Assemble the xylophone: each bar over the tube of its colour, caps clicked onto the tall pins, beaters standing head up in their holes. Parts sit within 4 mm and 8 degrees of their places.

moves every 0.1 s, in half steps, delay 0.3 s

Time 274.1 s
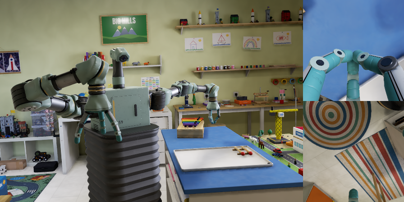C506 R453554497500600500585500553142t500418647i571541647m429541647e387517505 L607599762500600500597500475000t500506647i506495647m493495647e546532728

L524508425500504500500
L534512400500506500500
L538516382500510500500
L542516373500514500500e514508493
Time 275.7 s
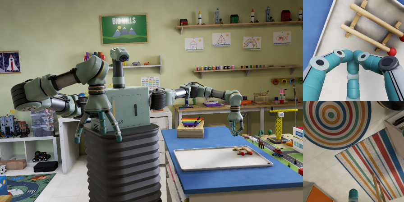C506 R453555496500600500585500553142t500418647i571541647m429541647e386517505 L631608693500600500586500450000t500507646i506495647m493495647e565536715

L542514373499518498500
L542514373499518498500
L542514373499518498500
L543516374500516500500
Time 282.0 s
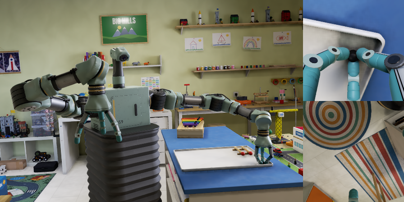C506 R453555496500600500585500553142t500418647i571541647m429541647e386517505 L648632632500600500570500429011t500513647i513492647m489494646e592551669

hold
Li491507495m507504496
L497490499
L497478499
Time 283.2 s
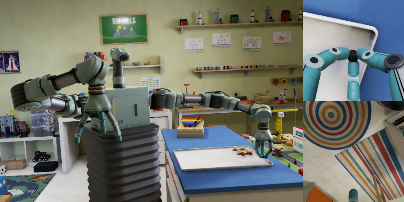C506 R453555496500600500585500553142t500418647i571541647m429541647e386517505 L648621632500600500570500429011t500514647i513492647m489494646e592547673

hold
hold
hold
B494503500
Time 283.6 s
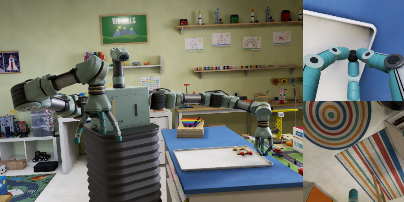C506 R453555496500600500585500553142t500418647i571541647m429541647e386517505 L649620632500600500570500429011t500513647i513492647m489494646e592546673

B484508500
B472515500
B462520501
B453525501
B446529501
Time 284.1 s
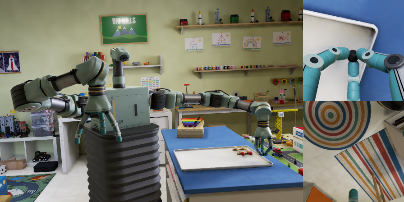C506 R453556499500600501585500553142t500418647i571541647m429541647e385517511 L648620635500600500570500429011t500513647i513492647m489494646e591546679

L500498500500500500500 B441532500
B439532500
Li493506496 B440532501
L496496498 B443530501
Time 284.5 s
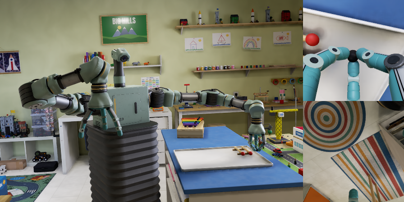C506 R451554523500600500585500553142t500418647i571541647m429541647e384517535 L646619660500600500571500429011t500513647i513492647m489494646e589546704

B449527501
B456523500
B466519500
B476513500
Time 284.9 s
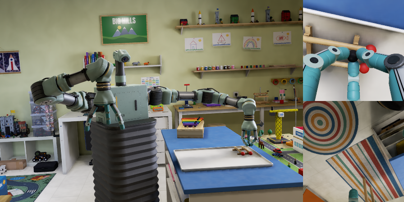C506 R450554551500600500585500553142t500418647i571541647m429541647e383517561 L645620687500600500571500429011t500513647i513492647m489494646e588546729

B488506500
hold
hold
hold
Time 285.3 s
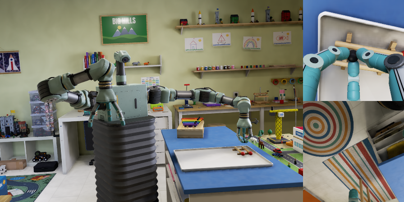C506 R449554565500600500585500553142t500418647i571541647m429541647e382517573 L644620702500600499571500429011t500513647i513492647m489494646e587547741

hold
hold
hold
hold
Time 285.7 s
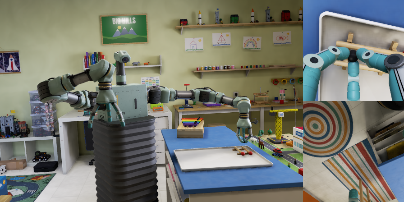C506 R449555563500600501585500553142t500418647i571541647m429541647e382517573 L644620700500600500571500429011t500513647i513492647m489494646e587546741

hold
hold
hold
Lm504501498
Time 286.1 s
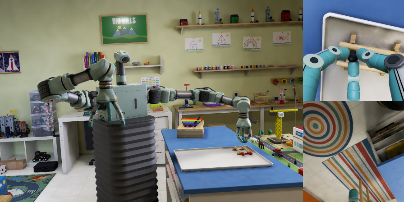C506 R449554565500600500585500553142t500418647i571541647m429541647e382517573 L644620702500600500571500429011t500513647i513492647m489494646e587546742

hold
L494496506
L485492525
L476488550i492507495m504502498
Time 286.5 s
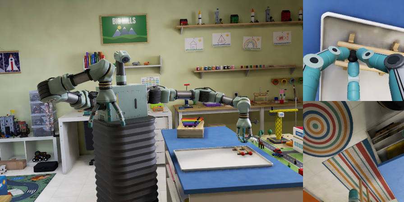C506 R449555565500600500585500553142t500418647i571541647m429541647e382517573 L644620701500600500571500429011t500513647i513492647m489494646e587546741

L462482583500498500500m504503498
L453478609500496500500
L445474626500494500500t501493497
L444474632500494500500m505502498
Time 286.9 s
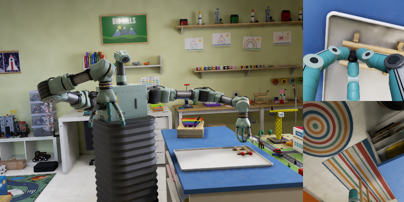C506 R449555565500600500585500553142t500418647i571541647m429541647e382517573 L642619706500600500571500429011t500513647i513493647m489493646e584545749

L443474630500492500500
L443476630500492500500
L443474630500492500500e430470586
L442474631500492500500m506503497
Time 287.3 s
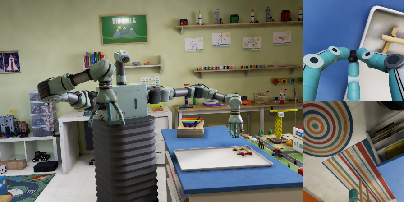C506 R449554565500600500585500553142t500418647i571541647m429541647e382517573 L634615727500600500573500432011t500513647i513493647m489494646e575538767

L442476631498492501500
L442476631500492500500i492507495
L443476630501492502500
L444474632501492502500i491507495e428478551
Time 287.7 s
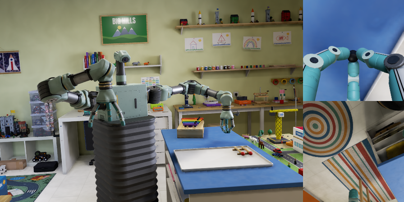C506 R449555565500600500585500553142t500418647i571541647m429541647e382517573 L625612748501600500576499435011t500513647i513493647m489494646e562533781

L444474632501492502500e428482547
L444474632500492500500
L443476630500492500500
L443476630500492500500
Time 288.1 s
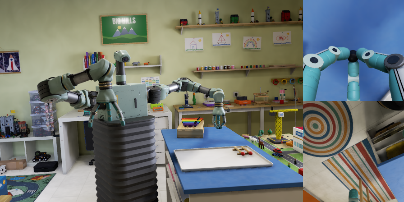C506 R449555565500600500585500553142t500418647i571541647m429541647e382517573 L616608770500600500579500439011t500513647i513493647m489494646e550528791

L443474630500492500500e439488527
L444474632500492500500
L443474630500492500500
L444476632
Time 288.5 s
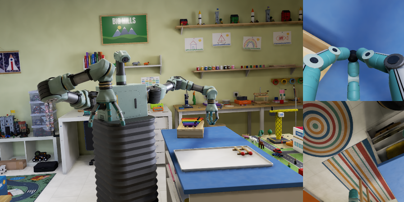C506 R449555565500600500585500553142t500418647i571541647m429541647e382517573 L607605792500600500582500442011t500513647i513493647m489494646e538525797

L442476631502494499500
L444480632502494499500e478508510
L443488630e488518508
L449502617500496500500e502528503
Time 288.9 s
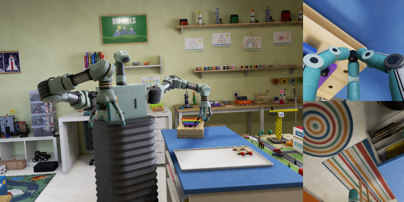C506 R449555565500600500585500553142t500418647i571541647m429541647e382517573 L598601814500600500584500446011t500513647i513493647m489494646e531524800

L462522586e507534500
L477532552e510534500
L490526521e506526501
hold
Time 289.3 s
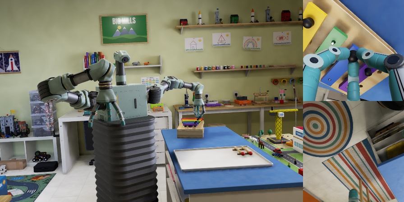C506 R449555565500600500585500553142t500418647i571541647m429541647e382517573 L590600835500600500586500448011t500513647i513493647m489494646e530528801

hold
hold
hold
L500502500501500497500
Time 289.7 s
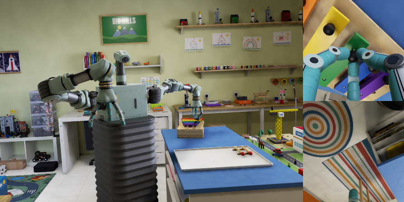C506 R449555565500600500585500553142t500418647i571541647m429541647e382517573 L588604840500600500586500448011t500513647i513493647m489494646e531531801

L500506500502500496500
L500510500
L498512501
L497512499t501492496
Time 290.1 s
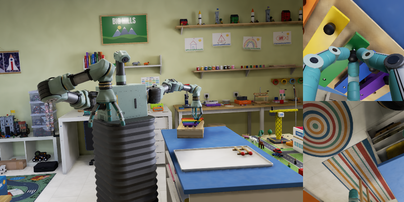C506 R449555565500600500585500553142t500418647i571541647m429541647e382517573 L588605839501600500586499448011t500513647i513493647m489494646e530532801

L499512498
hold
L498502501
hold
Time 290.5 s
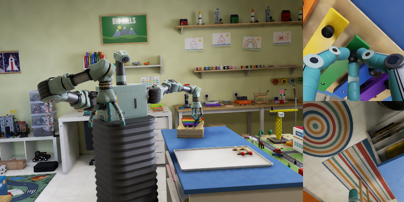C506 R449555565500600500585500553142t500418647i571541647m429541647e382517573 L588607839502600501586499448011t500513647i513493647m489494646e530533801

hold
hold
Lt501494498i494506497m504503498
Lt500498499i498502499m502501499
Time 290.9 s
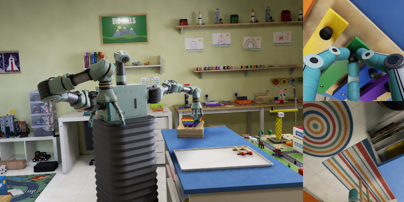C506 R449555565500600500585500553142t500418647i571541647m429541647e382517573 L588607839502600501586499448011t500513646i513493647m489494646e530533801

Lt500501500i501500500m499500500
Lt500502500i502499500m498499500
Lt500503500i503498500m497498500
Lt500504500i504498500m496497500
Lt500506499i504498499m494496500
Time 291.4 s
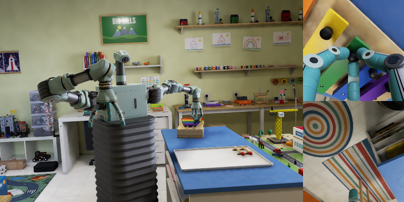C506 R449555565500600500585500553142t500418647i571541647m429541647e382517573 L588607839502600501586499448013t500514647i514492647m488494646e530533801

hold
Lt500503500
hold
L497496499
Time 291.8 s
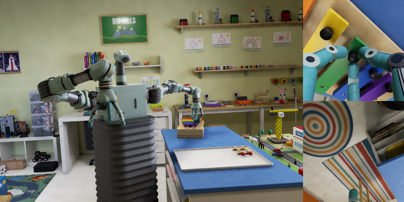C506 R449555565500600500585500553142t500418647i571541647m429541647e382517573 L588607840502600501586499448023t500519646i517490647m484491646e530533801

L497486499
L497476499
L496472501498500501500
L496478501497500502500
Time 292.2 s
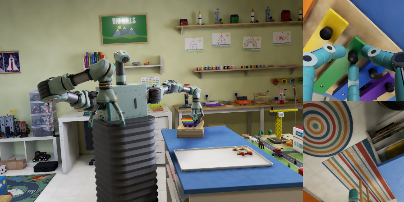C506 R449555565500600500585500553142t500418647i571541647m429541647e382517573 L588607839502600501586499448027t500521647i518489646m481489646e530533801

L497486502
hold
hold
Lt500495500i497502500m503502500
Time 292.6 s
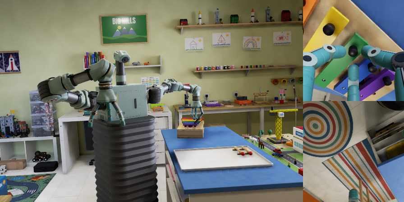C506 R449555565500600500585500553142t500418647i571541647m429541647e382517573 L588604839501600500586499448027t500521647i518489646m481489646e531531801

Lm504502500
Lt500495500i496502500m504502500
Lt500495500i496502500m504502500
Lt500495500i496502500m504502500
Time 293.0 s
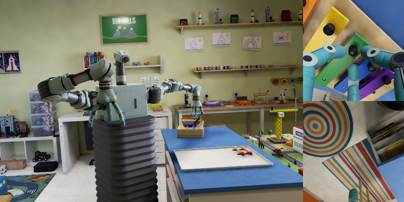C506 R449555565500600500585500553142t500418647i571541647m429541647e382517573 L588604839500600500586499448022t500518647i517490646m483490646e531531801

Lt500495500i496502500m504502500
Lt500495500i496502500m504503500
Lt500495500i496502500m504503500
Lt500495500i496502500m504503500
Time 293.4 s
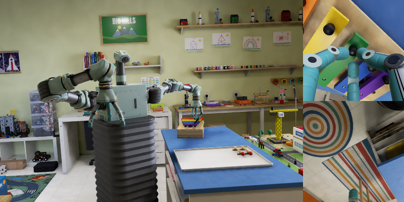C506 R449555565500600500585500553142t500418647i571541647m429541647e382517573 L588603839500600500586499448012t500512647i513493646m488493647e531531801

Lt500495500i496503500m504503500
L497498499i496503500m505502500
L497506499i496503500m505503500
L497514499t500496498i498502498m503502498
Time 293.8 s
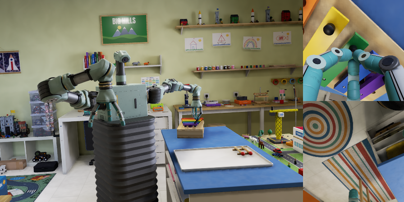C506 R449555565500600500585500553142t500418647i571541647m429541647e382517573 L588603839500600500586499448002t500507647i509495647m492495647e531531801

L497520502t500494497i494504497m506504496
L497526499t500491496i491505495m509505494
L497528499t500491496
L497534499499500503500
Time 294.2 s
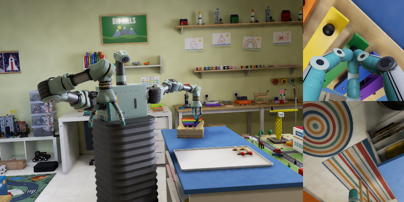C506 R448555565500600500585500553142t500418647i571541647m429541647e382517573 L588605839501600500586499448000t500506648i508495647m493496647e531532801

hold
L498530501
L498512501
L498492501
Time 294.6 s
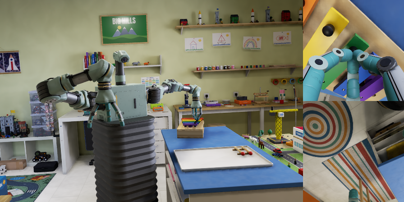C506 R448555564500600500585500553142t500418647i571541647m429541647e382517573 L588605839502600501586499449000t500506647i508495647m494496647e531532801

L498488501
L496488501
L496490498i491506495m509506495
Lt500491495i490506494m510507494
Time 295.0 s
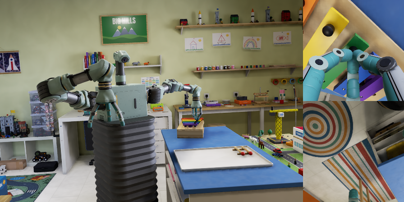C506 R449555565500600500585500553142t500418647i571541647m429541647e382517573 L588604840500600500586500448000t500505647i507495647m494495647e531531801

Li489507493m511507493
Lt500490494i488508492m512508492
L499492503t500489494i487508492m513509492
L498482501t500488493i487509491m514509491
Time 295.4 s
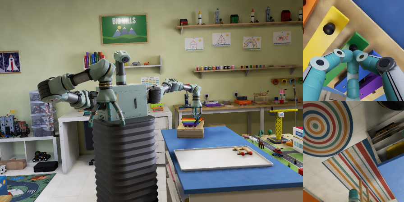C506 R449555565500600500585500553142t500418647i571541647m429541647e382517573 L588603839500600500586500448000t500505647i506495647m494495647e531530801

L498472501t500494497i494505496m507505496
L496468501t500496497i496503497m504503497
L496474501
Lt500496497
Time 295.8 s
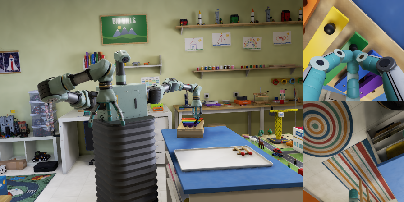C506 R449555565500600500585500553142t500418647i571541647m429541647e382517573 L588601839500600500586500448000t500505647i506495647m494496647e531529800

L498492501t500496498
hold
hold
hold
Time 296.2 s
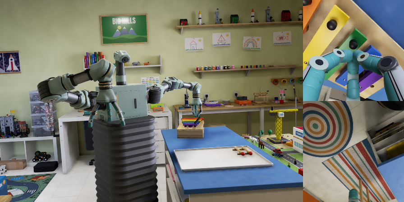C506 R449555565500600500585500553142t500418647i571541647m429541647e382517573 L588598839500600500586500449000t500506647i507495647m493495647e531527800

B500500501
Lm504502498 B504496508
B512490522
B522483539
B530477554
